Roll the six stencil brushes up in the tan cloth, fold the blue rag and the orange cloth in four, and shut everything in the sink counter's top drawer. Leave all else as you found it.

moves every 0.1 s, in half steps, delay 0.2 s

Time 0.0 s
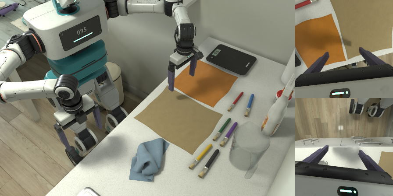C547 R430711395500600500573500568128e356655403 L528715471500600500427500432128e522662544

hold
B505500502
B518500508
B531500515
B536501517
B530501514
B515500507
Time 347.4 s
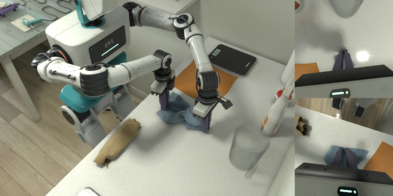C547 R509731447507600495550501586016e451644401 L549730414508600494439500421008e530656492

R499506499
hold
R499504499499500501494
R500504500499500501494
R500506500
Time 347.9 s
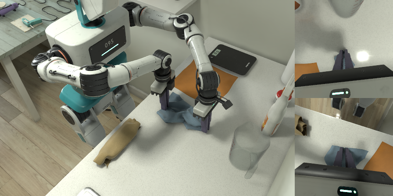C547 R509731447507600496550500586011e451644401 L549730414508600494439500421008e530656492

hold
R500504500
hold
R500506500
hold
hold
R500504500
hold
R500506500
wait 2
R500504500
hold
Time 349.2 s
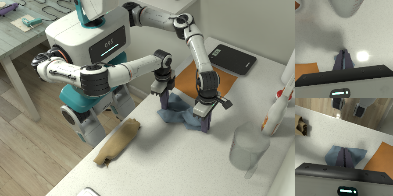C547 R509731447506600495550501586004e451644401 L549730414508600494439500421008e530656492

R500506500
hold
hold
R500504500
hold
R500506500
hold
hold
R500504500
hold
R500506500
hold
hold
R500504500
hold
R500506500
hold
hold
R500504500
hold
R500506500
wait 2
R500504500
hold
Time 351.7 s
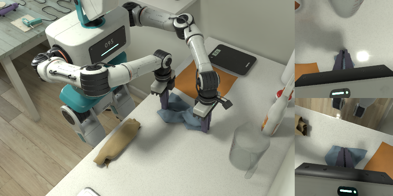C547 R509731447506600495550501586004e451644401 L549730414508600494439500421008e530656492

R500506500
hold
hold
R500504500
hold
R500506500
hold
hold
R500504500
hold
R500506500
hold
hold
R500504500
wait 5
R496496502500504500500 L501492501
R493484505501508499500 L502482504
R493470507501512499500 L499470507500500503500
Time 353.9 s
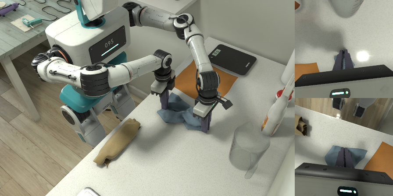C547 R509731447506600495550501586004e451644401 L549730414508600494439500421008e530656492

R490462510501514501500 L499464510502500504500
R490460510501512501500 L502462513
R492460512500508500500 L502462513501500501500
R495460514500504500500 L501462514503500503500
R499460518 L501462517503500503500
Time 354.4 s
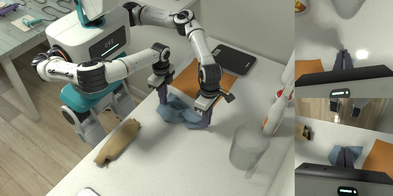C547 R507723449506600496559500581003e449640401 L549722416506600495439500421008e530652494

R499462518500502500500 L501464517503500503500
R498462520 L501464517503500503500
R499462518 L502464515503500503500
R501462517 L502464515503500503500
R501462517 L501462517502500504500e497476509
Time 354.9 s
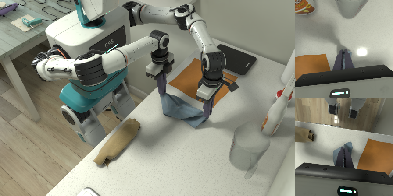C547 R506712454506600495561500579003e449635404 L549712421504600497439500421008e531647496

R499462518 L501464517
R501462520 L502464518503500503500
R502462521e499480521 L504466520
R504464523e502480524 L506466520501500501500
R505466524e505486524 L506468520501500501500
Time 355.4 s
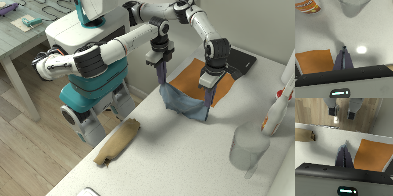C547 R506701459506600495561500579003e449630408 L550701426501600499439500421008e531642499

R505474518e504488520 L506474517
R505482513 L505482513501500501500
R504490507 L502492507
hold
hold
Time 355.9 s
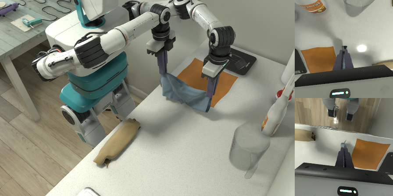C547 R507693464506600495561500579003e449626414 L551693430500600500439500421008e531638502

L500500500
hold
hold
hold
hold
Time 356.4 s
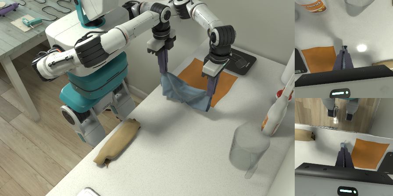C547 R507693464506600495561500579003e450626415 L551693431500600500439500421008e531638502

hold
hold
hold
hold
hold
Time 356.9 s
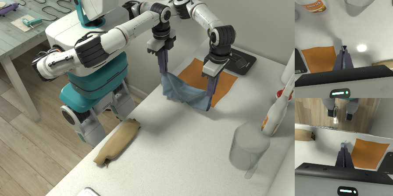C547 R507693464506600495561500579003e450626415 L551693431500600500439500421008e531638502

hold
hold
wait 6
R497500503501500501500 L503500500
R493500507 L504500501
R492500512503500503500 L504500501
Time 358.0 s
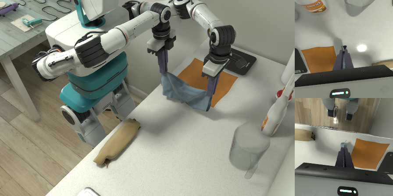C547 R507693464506600496561500579003e450626415 L551693431500600500439500421008e531638502

R492500512 L506500503
R493500510502500504500
R495500509 L504500501
R497500506
hold
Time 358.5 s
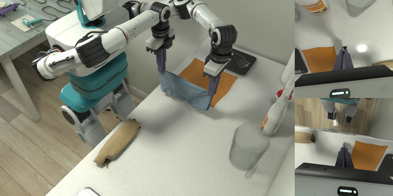C547 R505693467503600497561500579003e450626415 L553693431500600500439500421008e531639501

hold
hold
hold
hold
hold
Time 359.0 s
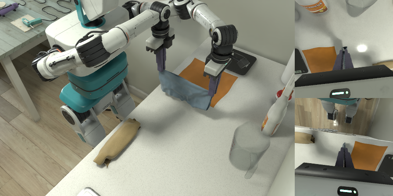C547 R505693468503600497561500579003e450626415 L553693431499600500439500421008e531639501

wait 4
Le506514497
Le510522495
Le510524498
Le508522497
R500508500504500498500 L500508500501500499500
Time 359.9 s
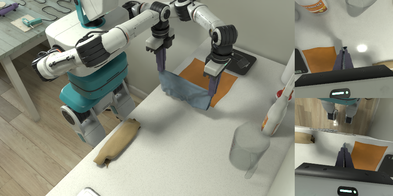C547 R505693468503600497561500579003e450626415 L553693431499600500439500421008e532641501

R500516500506500497500 L501518501504500496500
R499526499507500495500 L500528500507500493500
R497536500510500493500 L497536497508500491500
R495538493510500493500 L493538493507500490500
R490536488508500494500 L488536486505502491500
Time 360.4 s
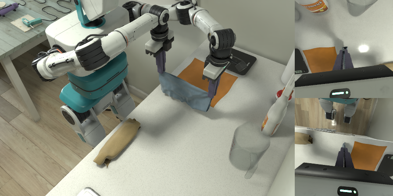C547 R505696468506600501561496579003e450628412 L553697431502600503439504421008e533645500

R487534485507500495500 L487534482504500493500
R485534481506500497500 L487534482504500493500
R484532479506500497500 L485532481503500494500
R485532481 L484532479503500494500
R484532479503500497500e481510474 L484532479504500496500
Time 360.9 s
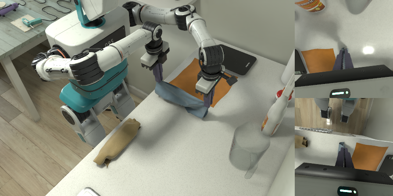C547 R502707464511599508561487578003e446633402 L550707428510599509439513422008e531649496

R485532478504500496500e476510473 L484532479503502494500
R482530478 L482530478
R481528477504500498500 L481528477501500496500
R482528475504500498500 L482528475501500496500
R481528474 L481528474500502494500
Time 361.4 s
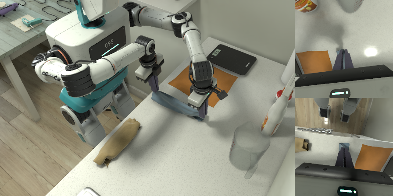C547 R498716458514598512560482578003e440637394 L545716422515598511439518422008e527653489

R481528477501500499500 L481526474500500494500
R482526475503500497500 L482526475500500494500
R479526472 L481526474
R479524472503500500500 L478526474501502496500
R479524472501500499500 L479522472
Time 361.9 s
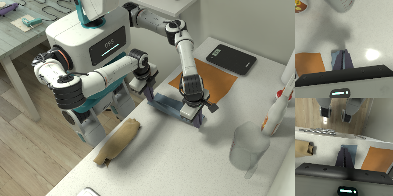C547 R492723451516598515559478577003e433642386 L540723415520597512440521423008e520657482

R479522472501500499500 L478520471498500496500
R481518477501500499500 L481518477498500496500
R485512481 L487514482
R491506489e487498493 L494508489
Re496496499 L497502494
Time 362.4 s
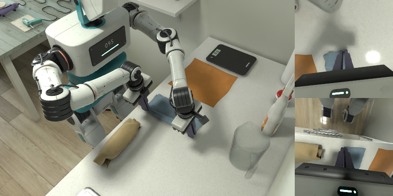C547 R487729444518597516559476577003e424647380 L534730408523597512441524423008e511662474

R501500501500500500500 L500500500
hold
hold
R499500499
R500500497500500500509 L500498500500500500505
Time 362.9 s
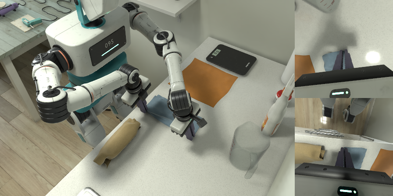C547 R486730443518597517559476577003e423647379 L533731406524597512441524423008e509663473

L500498500499500501500
R499498499500500500518 L500498500497500503514
R499496499 L500496500496500502500
R499492499500500500504 L500492500496500502504
R497482497 L497484500494500503500
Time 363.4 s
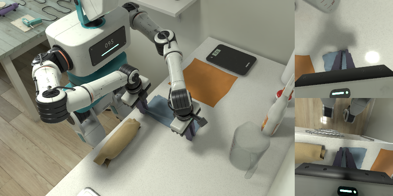C547 R486730442518597517559476577021e422647379 L533730406523597511440522423022e510663474

R496472496500500500504 L499474501493500505504e528490520
R497468494500502500500 L497466503493500505500
R497468494503504500504 L499468507493496505504
R497474492504510501500 L503476514492488506500
R498482490506518503503 L509482519493480507503
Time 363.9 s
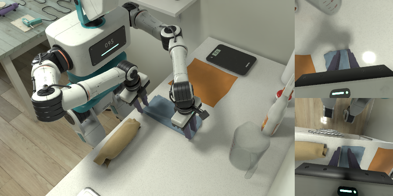C547 R485724441518597516559476577029e420645379 L533725406520598505440516422030e516659478

R501488490507524504500 L512486522493476507500
R500490489507526504504 L512490525492474509504
R498490487507526504500e483492498 L514492526492472509500
R500490489507526504503e483492498 L514490526493472510503
R500492489509528503500e483496498 L512490525493472510500
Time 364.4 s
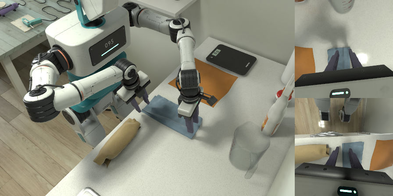C547 R484719439519596519573473563040e415644377 L535719412513599500455506411041e525656487

R500490489510528504504 L512490525492472509504
R498490487509526505500 L512490525492472509500
R500490489507526504500 L514492526495472509500
R502492489507526504500 L511494526495472509500
R505494488507526504500 L508494527493474510500
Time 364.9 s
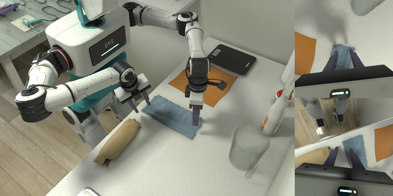C547 R484717435521595522587472540047e410643376 L539717419505600495481496402048e534656497

R511498488509526505500 L504496528495474512500
R517500488509526505503 L498500528496472513503
R518502489507526507500 L494504530496472513500
R519502491509524508500 L494502530496474513500
R519502491510524507500 L495502528496474513500
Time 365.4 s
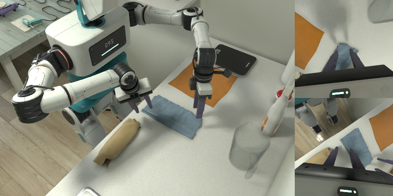C547 R486715432522595523595474514047e408643376 L540715426498599490508490401048e540657508

R521502489509526505500e507494504 L495502528498474514500
R519502491509526505500 L494502530498474514500
R519502491509526505500 L494502530496474513500
R518504489507526507500 L495502528496474513500
R521502489507524507500 L495502526496474513500
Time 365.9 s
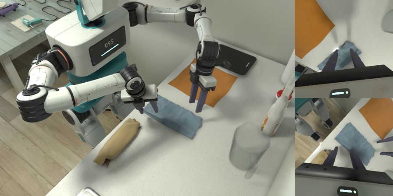C547 R492716429522594526597480488050e411643377 L539716435489598485534489407051e545660520

R524504492507524507500 L490504523498474511500
R525508491507522507500 L485508519498476511500
R528510490506520505500 L482512513500478511500
R529512492506522505500 L479512511502480510500
R531514493504522504500 L478512509500480508500e502502518
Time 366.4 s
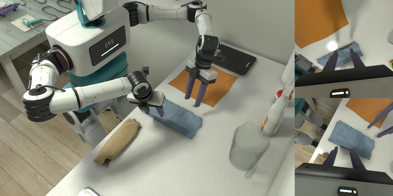C547 R498717427522593528593489465050e415644377 L536717442482596477558491419051e548662531

R531514493504520504500 L478514509500480508500e502504521
R529512492505520507500 L478514509500480508500e502506518
R528512493505520507500 L479514508500480508500e501504520
R524510495503516503500 L482510508500484508500
R515508495501510501500 L487506505500490506500
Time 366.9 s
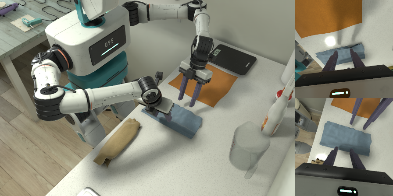C547 R506721424522593529584497446050e422645379 L530721444479594474573497432051e548664536

R508502497501506501500 L493502502500496503500
hold
hold
hold
R500506500 L496506499
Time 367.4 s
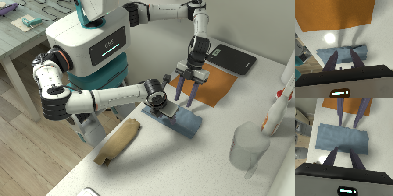C547 R510722424522593529579500439050e425646380 L527723445477593472579501439051e548665539

R501510501 L494514497
R500516503 L491520497
R500520503e503500500 L490524496
R500522503 L490522496
R500518503 L493520499
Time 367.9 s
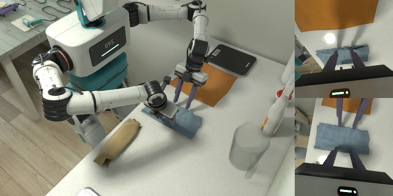C547 R510725424522593529579500439050e425647380 L526726445477593473579501439051e548666538

R499518501 L496516499
R500514500 L499512499
R500512500 L500508500499498499497
R500508500500500500497 L501506501500498500496
L501506501500500500509
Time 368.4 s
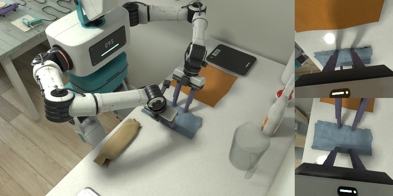C547 R510730424522593528579500439050e426648380 L524730444478593472579501439051e549668538

hold
R500502500500500500496
R500502500500500500509
hold
hold
